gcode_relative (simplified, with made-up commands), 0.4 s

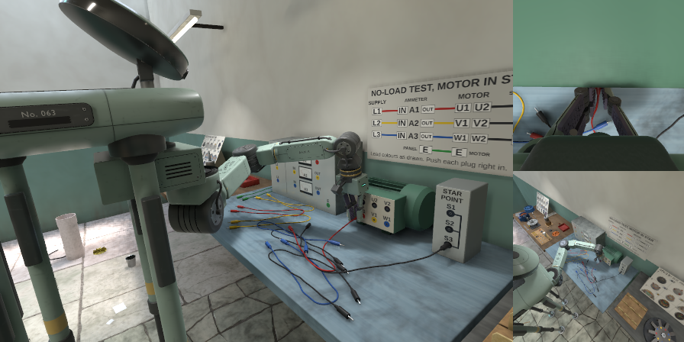R 728 -88 65, 18 0 -98, 1 -100 0, 11. Base. Camera 39 -646 437, 49 84 -23, 85 -51 -8

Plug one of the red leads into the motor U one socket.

G91 G1 X0.0 Y0.0 Z0.0 A0.0 B0.0 C0.0 S26.0
M100 (base) -0.4 0.0 0.0
